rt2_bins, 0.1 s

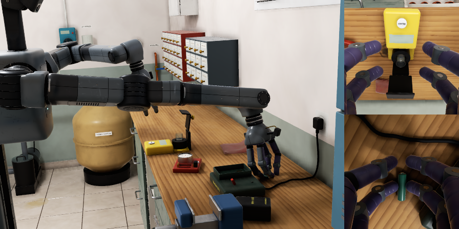R 875 -209 25, 18 -24 -96, -83 -56 -1, 11, tips 22 -14 176, 22 15 176, -22 16 176, -22 -15 176. L 519 230 199, 22 -1 -97, 4 100 0, 59, tips 22 39 176, 22 -39 176, -22 -39 176, -22 40 176. Camera 323 -1485 578, 16 96 -23, 98 -18 -5

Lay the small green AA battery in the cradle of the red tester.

0 128 128 128 128 128 128 252 128 129 128 128 127 128 128 128 128 128 129 128 128 128 128 128 128 128 154 128 128 128 128 128 128 128 128 128 128 128 128
